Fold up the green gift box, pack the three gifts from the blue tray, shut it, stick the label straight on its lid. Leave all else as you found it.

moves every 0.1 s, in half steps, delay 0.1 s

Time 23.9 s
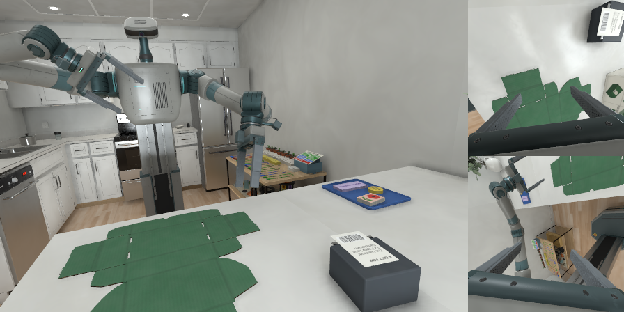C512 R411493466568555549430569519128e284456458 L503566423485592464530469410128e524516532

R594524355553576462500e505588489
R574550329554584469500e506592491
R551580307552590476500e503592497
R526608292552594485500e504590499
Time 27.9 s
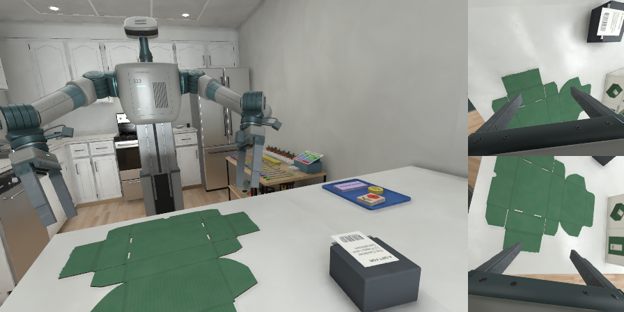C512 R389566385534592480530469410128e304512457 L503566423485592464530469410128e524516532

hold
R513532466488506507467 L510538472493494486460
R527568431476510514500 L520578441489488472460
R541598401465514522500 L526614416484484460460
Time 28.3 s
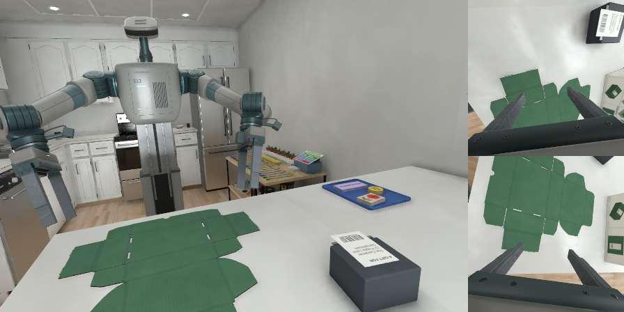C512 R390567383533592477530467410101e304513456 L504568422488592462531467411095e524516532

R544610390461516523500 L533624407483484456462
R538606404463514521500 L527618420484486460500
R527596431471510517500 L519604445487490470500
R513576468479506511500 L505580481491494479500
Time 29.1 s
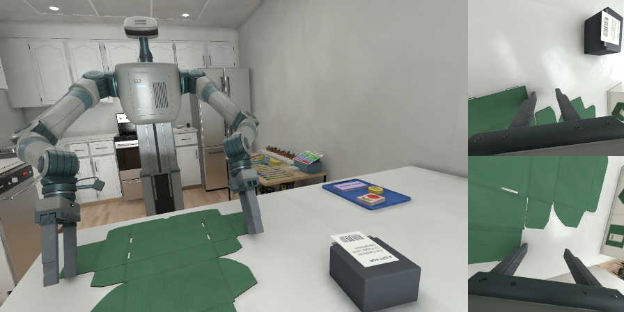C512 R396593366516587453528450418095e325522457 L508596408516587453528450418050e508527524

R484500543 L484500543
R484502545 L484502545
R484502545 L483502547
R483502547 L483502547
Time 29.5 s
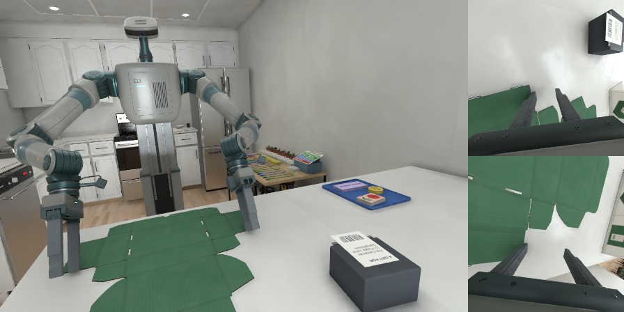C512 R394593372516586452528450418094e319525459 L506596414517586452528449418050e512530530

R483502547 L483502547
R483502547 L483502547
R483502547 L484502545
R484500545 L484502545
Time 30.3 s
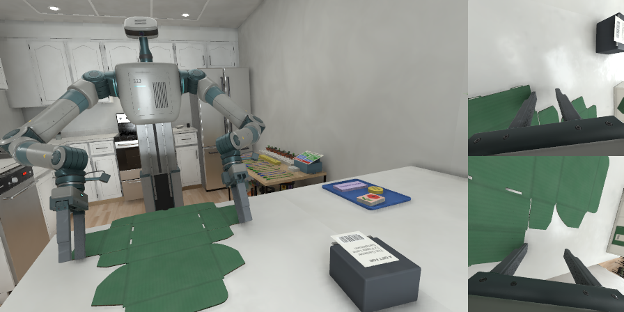C512 R390593385516587452528450418095e308527463 L501596427516586452528450418049e518533540

R491500527 L491500527
R493500519 L492500521
R494496513 L494496513
R498476506502500499500 L491474510498500499500
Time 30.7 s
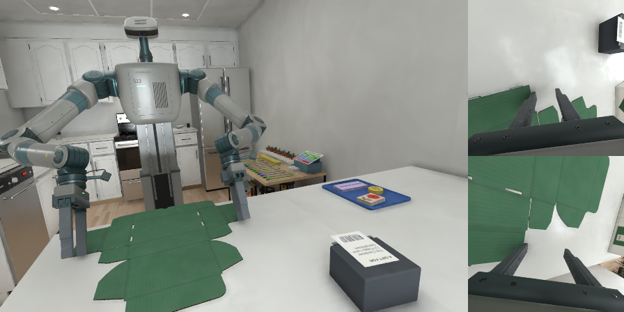C512 R389593388516587453528450418095e305528464 L500596431516587453528450418050e519534543

R499452504509500496500 L481452516496500499500
R490434520526496486500 L452446547490500497500
R478428546546492475500 L420456584485500496500
R465428569563490467500 L392472618481500493500
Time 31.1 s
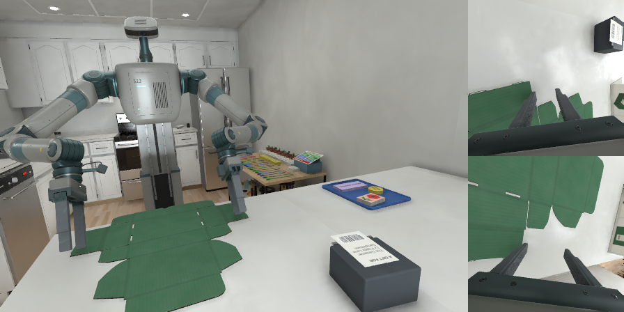C512 R388587390519589459527455415095e304526463 L496591434517585450527448419050e521534544

R461426583572488461500 L378476631477500492500
R460424589577488458500 L374478638477500492500
R462422589578488456500 L372482638477500492500
R462420589578488455500 L374482638477500492500
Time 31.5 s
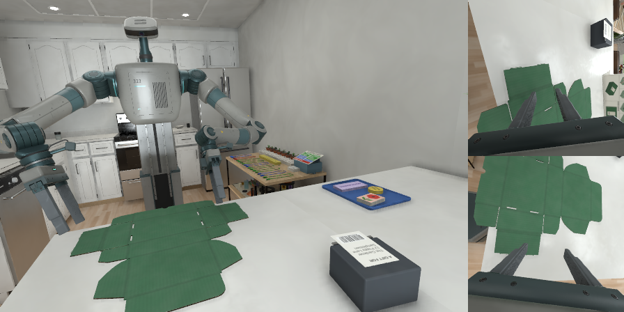C512 R382577402538592494526483405095e295519463 L479587454520578441525438426050e521541556

R463420583575488458500 L373484636475498493500e449570559
R473438563556490467500 L371488629472498490500
R483460539 L366496614466498489500
R493480519 L363512580456500486500
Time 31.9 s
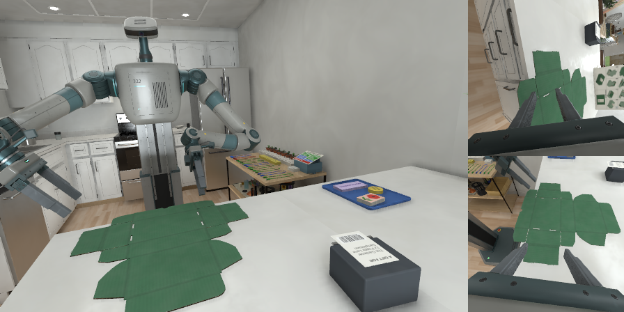C512 R377567413556579527530511405095e291517464 L460585474524569431522427435050e515552566

L362526544447500482500e383586542
L366540508439500480500e377578525
L374546483438500477500e378566507
L403544460447502482500
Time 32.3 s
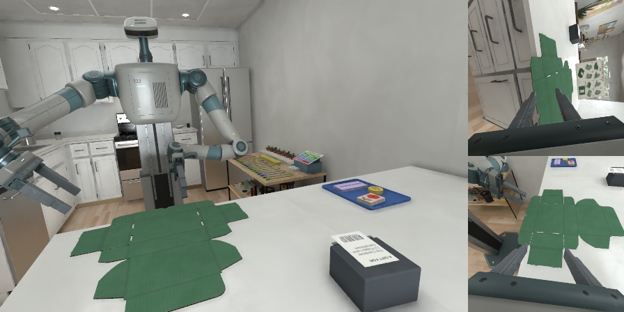C512 R377566415557576531531514406095e291518465 L440590481530546416515411457050e498565574

L439540442460502485500
L477532430
L504526431488502497500
L512516447
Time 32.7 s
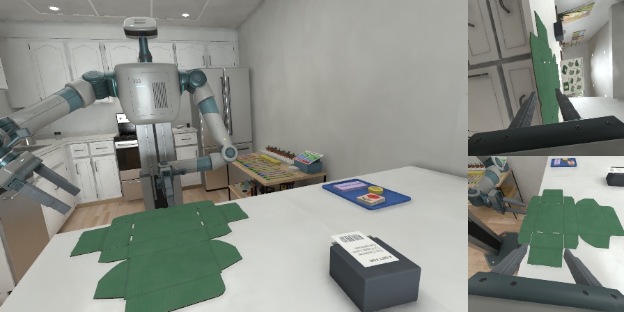C512 R376566414557576531531514406095e291518464 L430596472532525409508403476050e485571571

hold
hold
hold
L501498502
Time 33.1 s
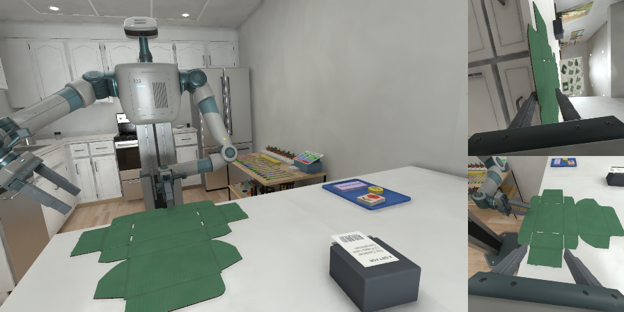C512 R377566414557576531532514406095e291518464 L431598467532524408508403478050e484570568

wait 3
R503498503
L501498502
hold
hold
R511500505505500497500 L501500502500500500460
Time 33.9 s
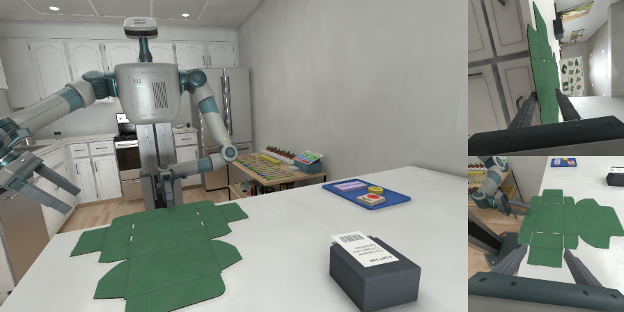C512 R377566414557576531531514406095e291518464 L431598467532524408508403477050e484570568

R517502505510502492500 L503498503504500501460
R525506507513504491500 L503492505521500508460e512492485
R527508507513504489500 L502482507542500515500e517486474
R527506507515504490500 L499476510560500522500e517480459
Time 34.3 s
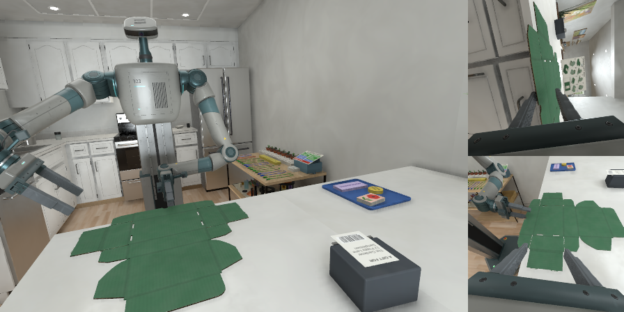C512 R379566415560572534531518407095e293519464 L432597467531529409510404473050e485570568

R525506507515504490500 L499472512568500524500e510478447
R527506507515504490500 L496472515572502525465e501478434
R527508507515506490500 L494474515572502525500e491478425
R528506505515506490500 L491480518576502526500e484478421
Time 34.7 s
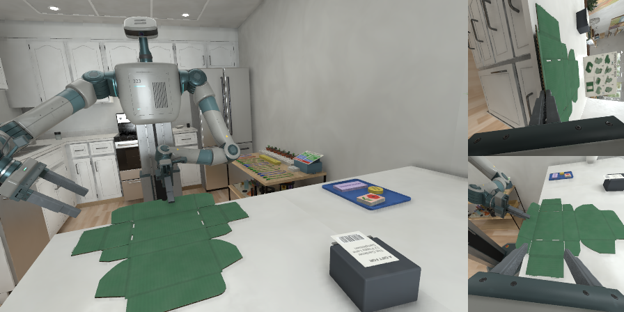C512 R383568415565566538530523408095e297521464 L432594468526561425520421442003e487567561

R528506505515506490500 L490482520575500528500e474476419
R528506505513504489500 L490484522575500528500
R528506505513504489500 L492488523575500528500
R528506505514504487500 L492492521575500528500e482458412
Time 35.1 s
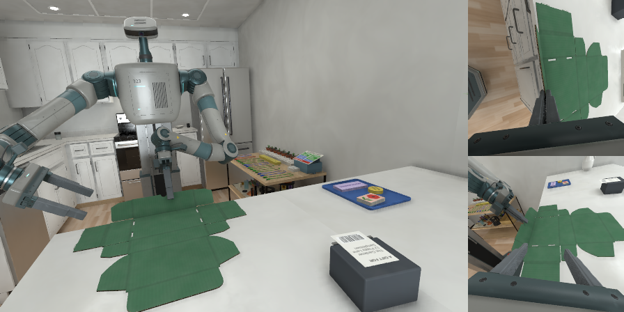C512 R387569415570559541529529409095e300524464 L431590470516587454528451418003e484563550

R528506505516504488500 L495496519577500529500e496446406
R526506505515504490500 L499506512577500529500e507436405
R528506505515504490500 L501518504579500529500e506432406
R526506505515506490500 L506534493579498529500e502426407
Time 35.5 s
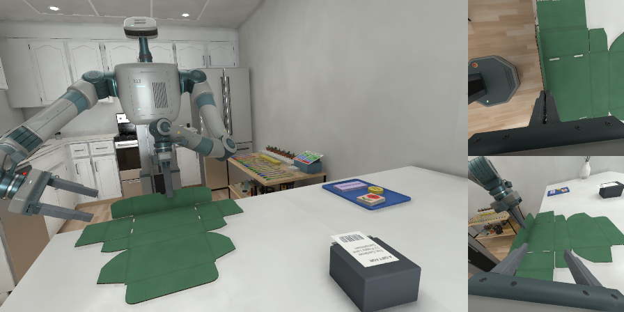C512 R391570416574551544530534411095e305527463 L430589471504599490531489406003e482556536

R526506505515504490500 L509544482574496526500e497422410
R519504505510504492500 L510534480553496520500e498438431
hold
hold
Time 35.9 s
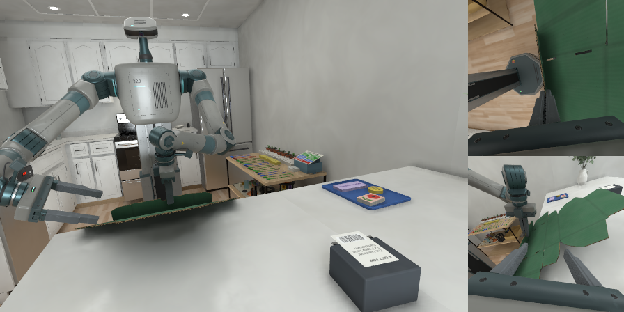C512 R394572416577544546529539413095e310529463 L431594469491596528530529409002e482545522

L504508499
hold
hold
R502498501
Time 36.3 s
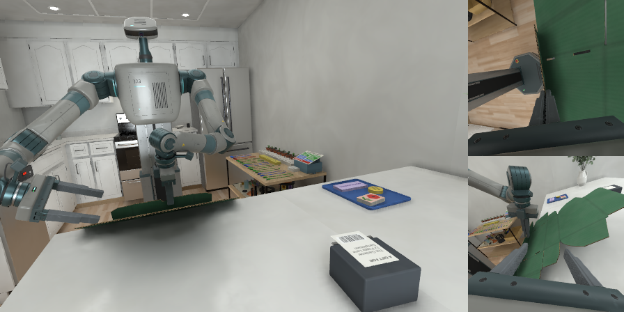C512 R394572416578543546529539413095e310529464 L431594469490595530530531410002e482543520

hold
R502498501
hold
R502498501
hold
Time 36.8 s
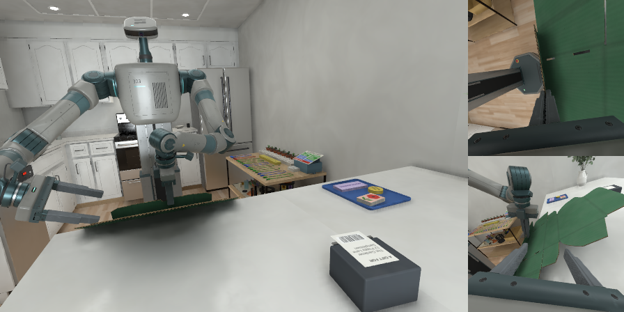C512 R395572416578543546529539413095e310529463 L431594469490595530530532410002e482543520

hold
hold
R528514518515502504500
R553532533528502510500
R576544547532502511500e576516495
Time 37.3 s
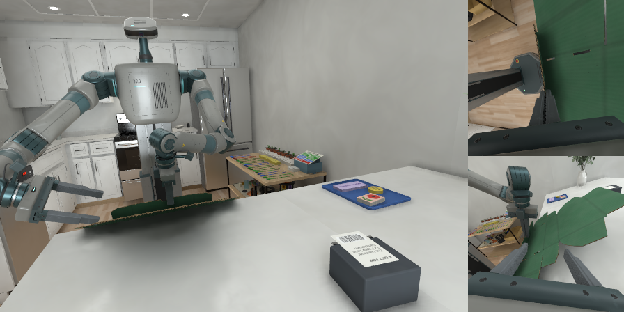C512 R395572416578543546529540413095e311529463 L431594469490595530530532410002e482543520

R585546554528502510500e572520501
R587544556521502508500e562526506
R581542555515500506500e557526511
R561530543
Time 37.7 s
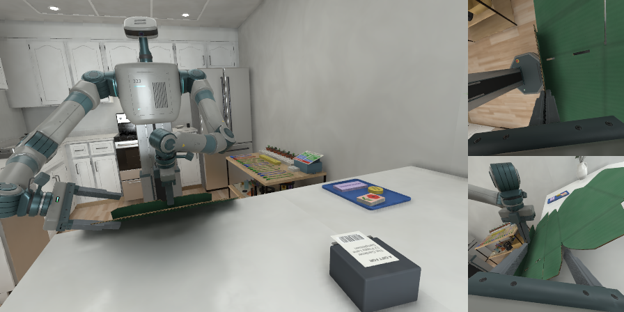C512 R407579423576539552526555421095e321533463 L431594469490595530530532410002e482543520

R536516526
hold
hold
hold
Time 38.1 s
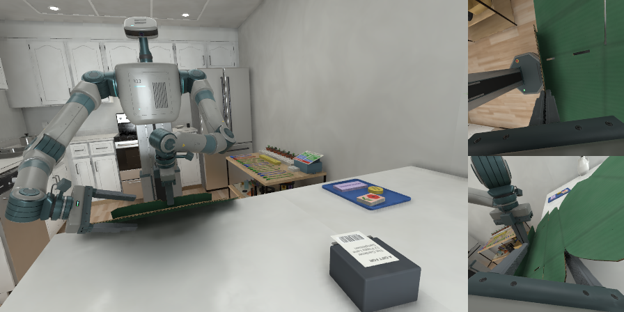C512 R414583427576538553525558423095e325535465 L431594469490595530530532410002e482543520

hold
hold
hold
R501498504
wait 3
R501498504500500500460
R501498504500500500460
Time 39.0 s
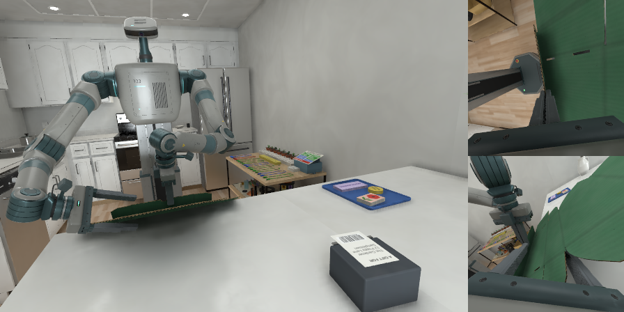C512 R415583428576538553525558423095e325536465 L431594469490595530530531410002e482543520

R501498502500500500460
R501498504500500500460
R501498504500500500466
hold
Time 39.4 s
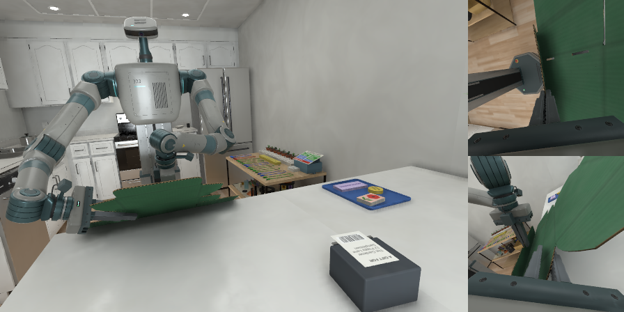C512 R414583428576538553525558423015e325536465 L431595469490595529530531410002e482543520

R502500499496502499500
R503504497486502496500 L503506503494498498500
R505510495475502491500 L502504507489498495500e520498510
R505514495466500489500 L502502509483498493500
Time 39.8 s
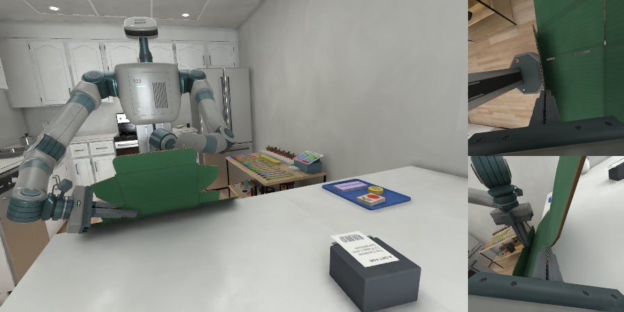C512 R414583428575538554526558423002e325536465 L431594469490595529530531410002e482543520

R505518495460500487500 L501500511481500493500e536494514
R505522495460500487500 L501498511481500493500e534492511
R505524495458500487500 L501496511481500493500e537488510
R505526497458502485500 L501496511481500493500e535488509
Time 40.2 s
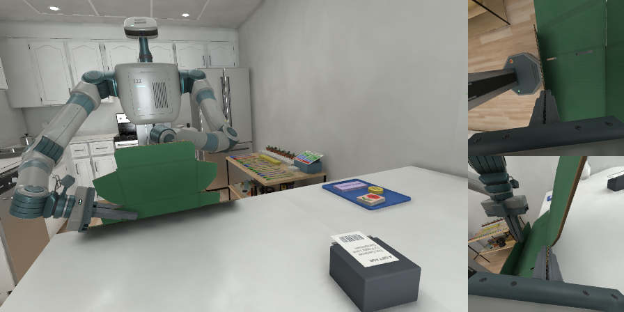C512 R415585428577542547528543414002e320538467 L430593470493598521531522407002e486543522

R504526501458502485500 L501496511479500492500e533488507
R501528502458502485500 L502494509479500492500e531486506
R501528504458500485500 L502494509479500492500e530486506
R501530504460500485500 L502494507481500493500e528484503
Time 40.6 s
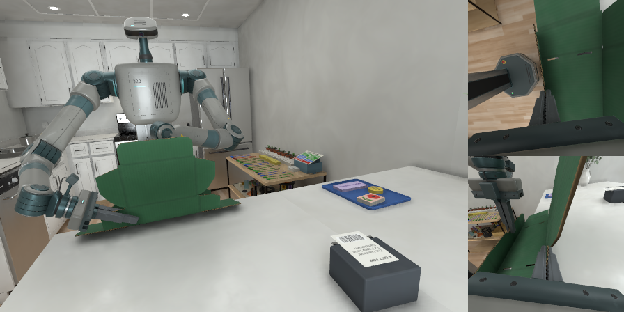C512 R415589427580546538531523408002e315541471 L430591471496599511531512406002e492541523

R500528506462500486500 L502494507481500493500e527482501
R500520506472500490500
hold
hold
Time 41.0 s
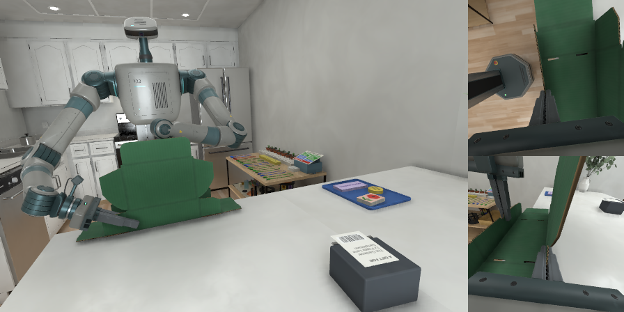C512 R415593428583547529531503405002e310545476 L429589473499600502531502405002e495538523

hold
hold
hold
R501502502 L504506499497498497514
hold
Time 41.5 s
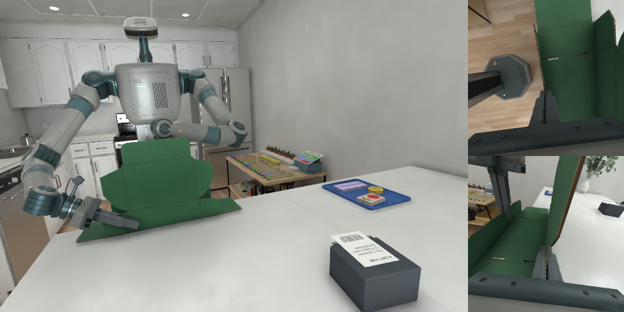C512 R415594428584547528531500405002e309546477 L429589473499600501531501405002e496538523

hold
hold
L504506499
L504500501498500499500
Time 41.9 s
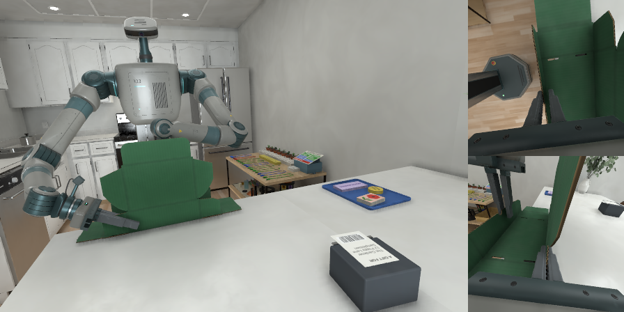C512 R415594428584547528531500405002e309546477 L430589473499600500532501405017e496538523

L502482507496500501500e514484495
L501452513491500502500e535456486
L506428524485500509500e564434492
L516416540485502519500e590436520
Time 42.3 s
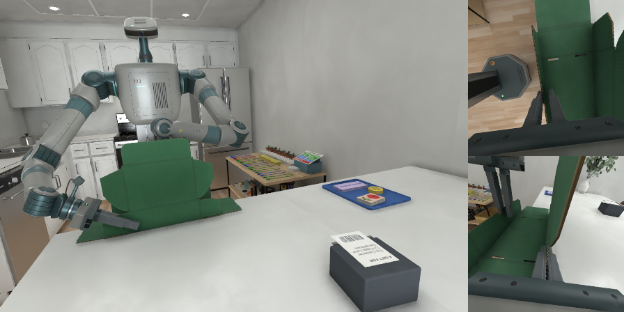C512 R415594428584547528531500405002e309546477 L430588473499600499532499405016e498536523

L522428543486502523500
L519452536
hold
hold
